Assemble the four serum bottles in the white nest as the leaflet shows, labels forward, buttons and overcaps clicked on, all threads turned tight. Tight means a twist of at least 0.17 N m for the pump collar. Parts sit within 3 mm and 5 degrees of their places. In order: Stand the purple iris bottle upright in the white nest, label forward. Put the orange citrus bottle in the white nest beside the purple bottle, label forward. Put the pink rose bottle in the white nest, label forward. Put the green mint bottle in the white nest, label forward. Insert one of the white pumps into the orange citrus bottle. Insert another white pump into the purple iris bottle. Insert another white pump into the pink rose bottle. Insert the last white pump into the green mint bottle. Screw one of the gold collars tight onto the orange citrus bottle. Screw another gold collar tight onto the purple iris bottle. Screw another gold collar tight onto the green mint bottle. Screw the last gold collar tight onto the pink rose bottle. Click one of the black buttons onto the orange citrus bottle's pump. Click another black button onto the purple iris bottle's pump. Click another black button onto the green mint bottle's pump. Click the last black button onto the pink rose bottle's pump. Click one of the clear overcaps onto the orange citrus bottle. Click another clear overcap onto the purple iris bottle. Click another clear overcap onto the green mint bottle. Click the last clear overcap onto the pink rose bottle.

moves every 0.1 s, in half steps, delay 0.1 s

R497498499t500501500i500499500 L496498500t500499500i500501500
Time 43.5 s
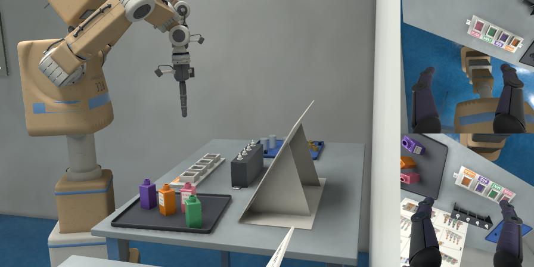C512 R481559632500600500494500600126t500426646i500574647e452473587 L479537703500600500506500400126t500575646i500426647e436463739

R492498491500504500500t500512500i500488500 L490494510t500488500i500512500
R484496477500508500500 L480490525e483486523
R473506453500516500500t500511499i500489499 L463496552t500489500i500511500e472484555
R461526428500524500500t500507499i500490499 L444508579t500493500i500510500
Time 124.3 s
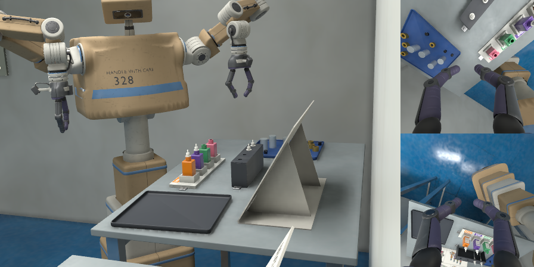C512 R384567626500600500496500600023t500480646i500520646e332484631 L533558692500600500410500457026t500522646i500479647e554476743

L522584422t500486495i500521492
L522590422t500495498i500509497
L520592426t500488496i500517493e503562417
L518586432t500507503i500489504e505572428
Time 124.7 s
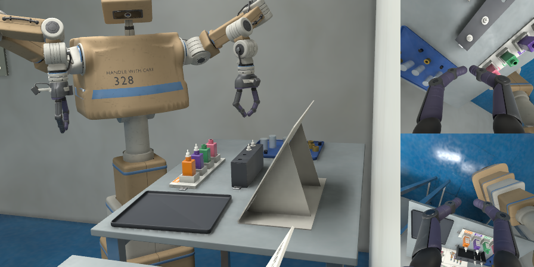C512 R384567625500600500496500600023t500480646i500520646e332484631 L538578674500600501410500457002t500512643i500493642e554486721

L513568451i500488505e501562446
L508544470
L502522487
hold
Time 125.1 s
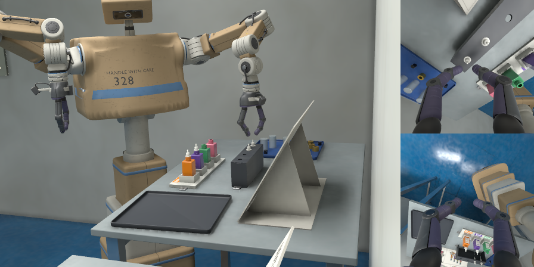C512 R384567625500600500496500600023t500480646i500520646e332484632 L540589666500600501410500457019t500518646i500482647e554495712

hold
hold
L500510504
L501522506
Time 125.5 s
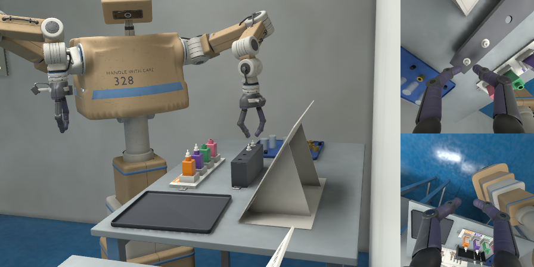C512 R384567625500600500496500600023t500480646i500520646e332484631 L540589666500600500410500457020t500519646i500482647e554495713

L500534504
L499534503
L499522503
hold
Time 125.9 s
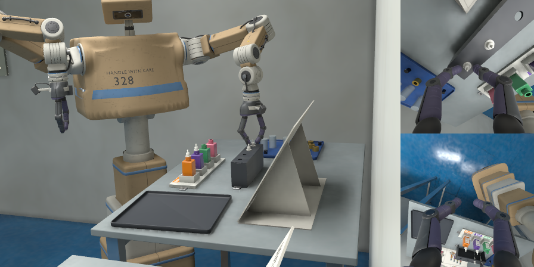C512 R384567625500600500496500600023t500480646i500520646e332484631 L540596667500600500410500456020t500519646i500482647e555499711

hold
hold
Lt500496500i500505500
hold
Lt500496500i500506500
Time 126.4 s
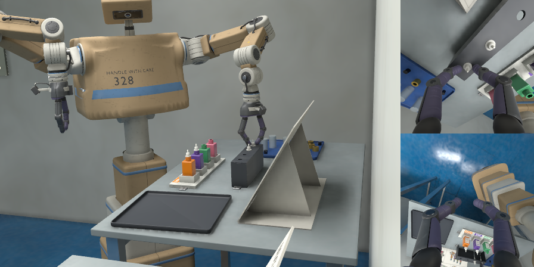C512 R384567625500600500496500600023t500480646i500520646e332484631 L541597667500600500410500456017t500517646i500483647e555500711

Lt500496500i500506500
Lt500496500i500506500
Lt500498500i500503499
Lt500498499i500506498
Lt500494497i500510495
Lt500491496i500514494
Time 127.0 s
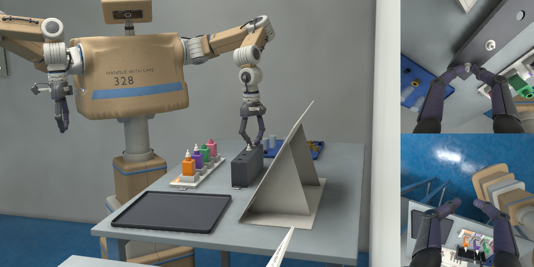C512 R384567625500600500496500600023t500480646i500520646e332484631 L541597667500600500410500456008t500514646i500488647e555499711

Li500513494
hold
hold
L499474503
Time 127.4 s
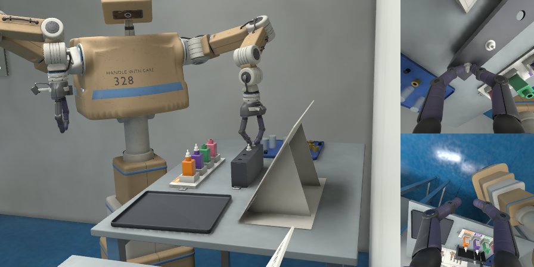C512 R384567625500600500496500600023t500480646i500520646e332484631 L540597667500600500410500456007t500513646i500489647e555500711

L499444503
L499408503
L498388504
L495396503500504500500
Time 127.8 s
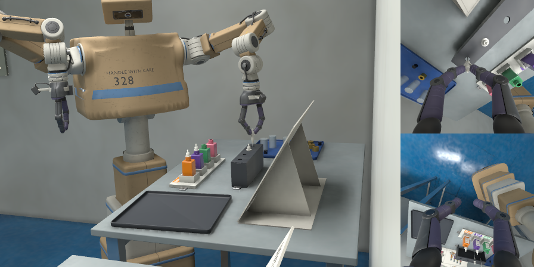C512 R384567625500600500496500600023t500480646i500520646e332484631 L540580667500600500410500457007t500513646i500489646e554491716

L486424508500508500500
L458450524501524502500
L427470542501542502500e490472510
L400484558500558500500e487472505
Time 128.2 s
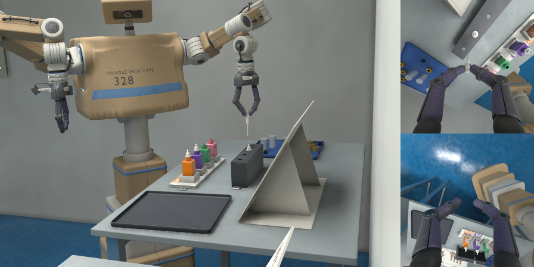C512 R384567625500600500496500600023t500480646i500520646e332484631 L532569671500600499404500473007t500513646i500489646e552483719

L385496564500566500500e482476492
L381508566501570502500
L390518561503564501500
L420526546503548501500
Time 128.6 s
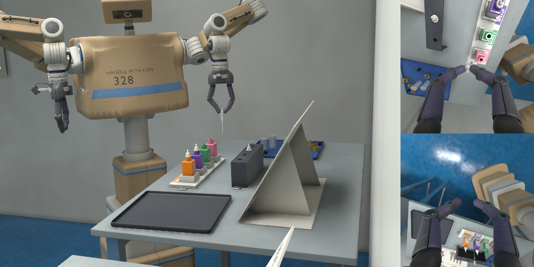C512 R384567626500600500496500600023t500480646i500520646e332484631 L512569682501600499401501514007t500513646i500489646e549479718

L453528530502530503500
L477520516500516504500
hold
hold
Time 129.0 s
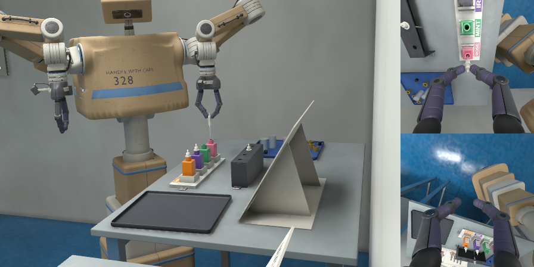C512 R384567625500600500496500600023t500480646i500520646e332484631 L503574687500600500406500533007t500513646i500489646e545480711

hold
L500506504
L501516506
L503530505
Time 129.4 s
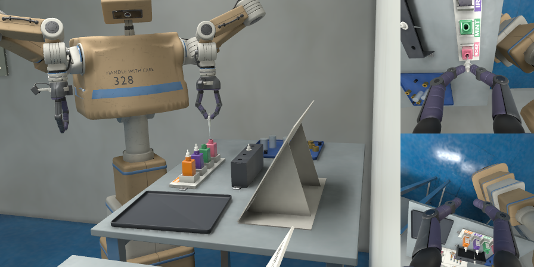C512 R384567625500600500496500600023t500480646i500520646e332484631 L503576688499600500406500533007t500513646i500489646e546482710

L502544503
L499554503
L499556503e495542468
L499550503e497534474
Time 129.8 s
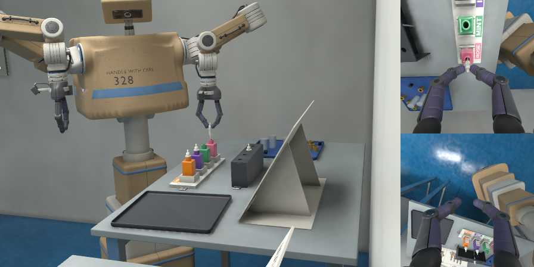C512 R384567625500600500496500600023t500480646i500520646e332484631 L503585688499600500406499533007t500513646i500489646e546487706

L501538502
L502526503
L500518504
L499510503500500500500
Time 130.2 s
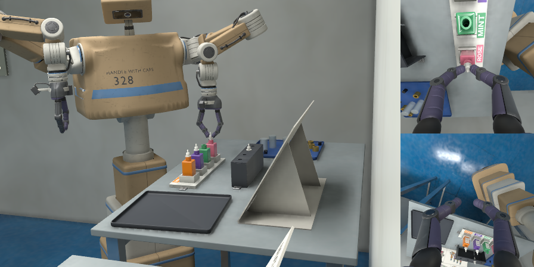C512 R384567625500600500496500600023t500480646i500520646e332484631 L503593688499600500406499533007t500513646i500489646e546494702

hold
hold
hold
Lt500496499i500506498
Lt500500499i500501500
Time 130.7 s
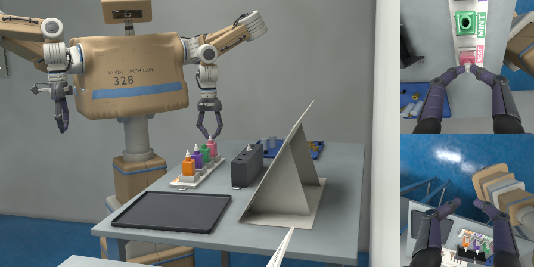C512 R384567625500600500496500600023t500480646i500520646e332484631 L503594688499600500406499533007t500513646i500489646e546495701

Lt500502500i500498500
Lt500504500i500496500
Lt500506500i500493499
hold
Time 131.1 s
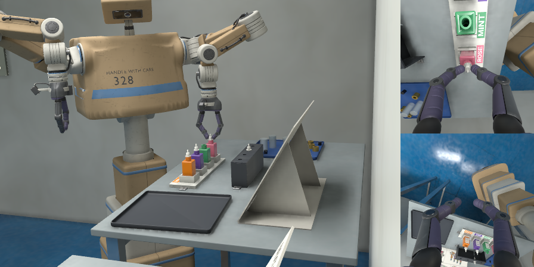C512 R384567625500600500496500600023t500480646i500520646e332484631 L503594688499600500406499533011t500515646i500487647e546495701

Lt500502500i500496500
hold
hold
hold
L500486504
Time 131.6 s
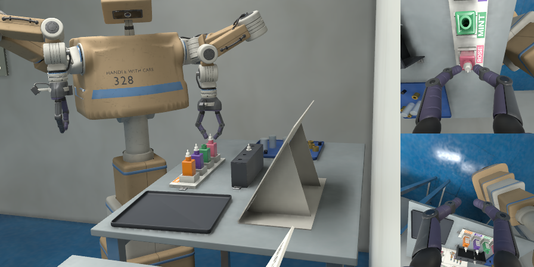C512 R384567625500600500496500600023t500480646i500520646e332484631 L503594688499600500406499533021t500519646i500482647e546495701

L500466504
L505452497500496500500
L514454485500488500500
L535466464500472500500
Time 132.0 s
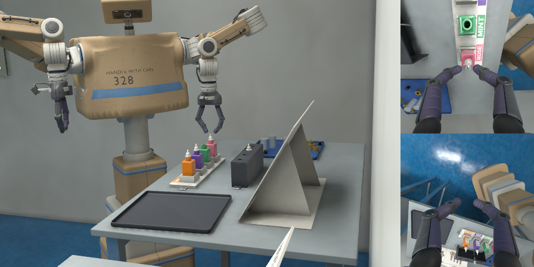C512 R383567625500600500496500600023t500480646i500520646e332484631 L504586686499600500404500529021t500519646i500482647e547489705

L561482437500454500500
L579494417500440500500
L588502408502434499500e502514492
L588508405499432498500e491516477
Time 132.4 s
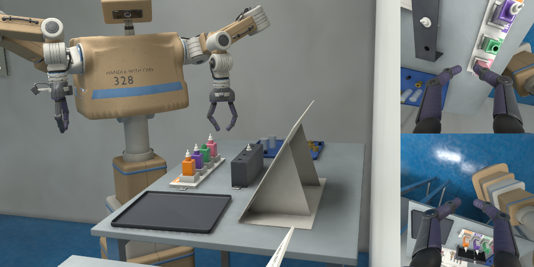C512 R384567625500600500496500600023t500480646i500520646e332484631 L519584670499600501401499490021t500519646i500482647e549491708

L586514409499434498500
L571518427498446497500
L551520448498462497500
L526516473498478497500
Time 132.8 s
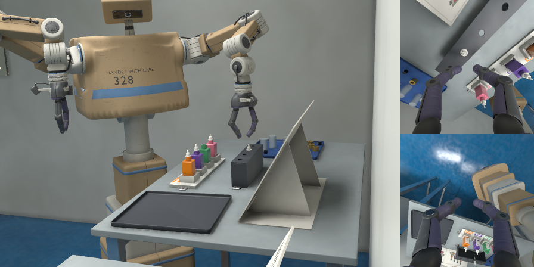C512 R384567625500600500496500600023t500480646i500520646e332484631 L533587655499600501411499455021t500519646i500482647e547494703

L511506491
L502500499497498499500
hold
hold
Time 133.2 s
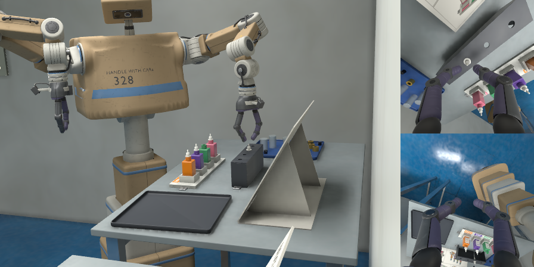C512 R384567626500600500496500600023t500480646i500520646e332484631 L535589652500600500414500449021t500519646i500482647e547497701

L498512504
L497524506
L499534505
L500536504
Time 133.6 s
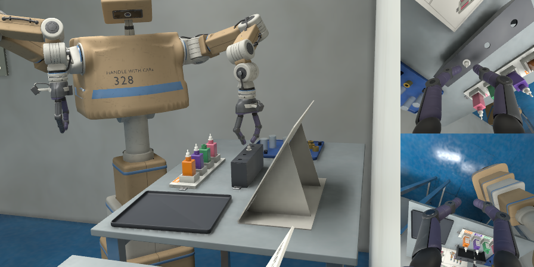C512 R384567625500600500496500600023t500480646i500520646e332484631 L535593652500600500414500449021t500519646i500482647e547498700

L499522503
hold
L499498503
hold
Lt500496500i500505500
hold
